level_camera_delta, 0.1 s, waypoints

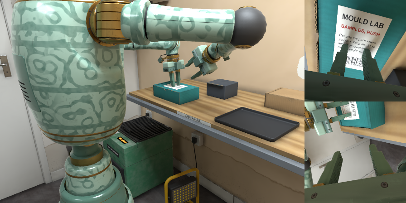R 159 196 994, -46 56 69, 34 83 -45, 50. L 110 300 1188, 8 99 -10, 81 -1 59, 27. Base. Camera 396, -2 31 95, 100 5 0

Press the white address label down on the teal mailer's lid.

R501501501499499500500 L500495500499500501499 B500499500
